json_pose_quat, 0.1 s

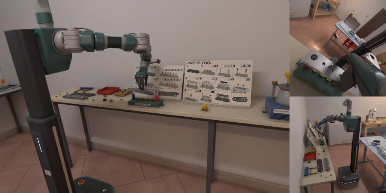R 465 -330 129, 0 2 -100, -100 -2 0, 46, tips 16 17 124, 24 78 126, 6 78 125, -10 43 56, -22 41 51. Base. Camera -623 -864 457, 85 42 -31, 42 -91 -8
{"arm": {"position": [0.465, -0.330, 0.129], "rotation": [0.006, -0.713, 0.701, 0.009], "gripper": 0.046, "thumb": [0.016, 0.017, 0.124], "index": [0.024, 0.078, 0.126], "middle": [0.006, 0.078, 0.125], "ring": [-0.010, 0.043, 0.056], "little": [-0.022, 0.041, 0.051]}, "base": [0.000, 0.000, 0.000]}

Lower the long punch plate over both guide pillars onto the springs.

{"arm": {"position": [0.465, -0.331, 0.126], "gripper": 0.031, "thumb": [0.017, 0.052, 0.113], "index": [0.023, 0.059, 0.122], "middle": [0.006, 0.060, 0.120], "little": [-0.021, 0.041, 0.051]}}
